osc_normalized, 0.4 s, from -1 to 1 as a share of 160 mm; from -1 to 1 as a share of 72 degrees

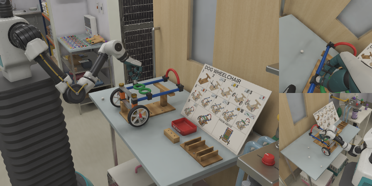R 486 -356 187, 2 -2 -100, 97 -25 2, 0, tips 15 39 125, 24 55 126, 6 53 126, -10 40 66, -21 39 59. Base. Camera -383 -1444 734, 58 70 -42, 76 -65 -5

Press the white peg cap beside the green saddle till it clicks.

[0.000, 0.000, -0.071, 0.000, 0.000, 0.000, 1.00, 0.026, 0.194, -0.100, -0.025, -0.096, -0.044, -0.012, -0.089, -0.056, 0.000, 0.000, -0.020, -0.002, 0.000, -0.019, 0.000, 0.000, 0.000]
